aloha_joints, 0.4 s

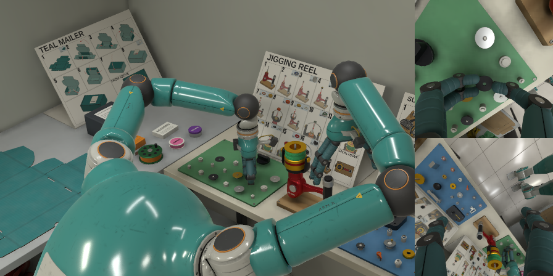R joints 133 67 -69 99 113 -106 -89, 482 -156 254, 1 0 -100, -90 43 0, 126, tips 0 -75 146, 12 74 147, -12 74 147. L joints 109 73 -80 102 -85 81 -75, 529 231 19, 0 -1 -100, -63 -78 0, 19, tips 0 21 129, 12 -15 131, -12 -15 131. Torso joints 356. Base. Camera -536 -1011 1153, 51 69 -52, 77 -63 -8
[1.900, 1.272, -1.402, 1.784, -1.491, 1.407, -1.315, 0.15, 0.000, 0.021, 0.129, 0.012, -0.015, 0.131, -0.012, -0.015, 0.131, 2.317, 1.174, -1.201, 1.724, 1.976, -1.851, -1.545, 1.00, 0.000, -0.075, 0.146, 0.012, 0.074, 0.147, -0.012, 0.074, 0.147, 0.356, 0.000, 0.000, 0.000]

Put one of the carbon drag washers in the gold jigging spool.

[1.962, 1.293, -1.370, 1.783, -1.438, 1.482, -1.037, 0.03, 0.000, 0.018, 0.128, 0.012, -0.011, 0.130, -0.012, -0.012, 0.130, 2.317, 1.174, -1.201, 1.724, 1.976, -1.851, -1.545, 1.00, 0.000, -0.075, 0.146, 0.012, 0.074, 0.147, -0.012, 0.074, 0.147, 0.356, 0.000, 0.000, 0.000]
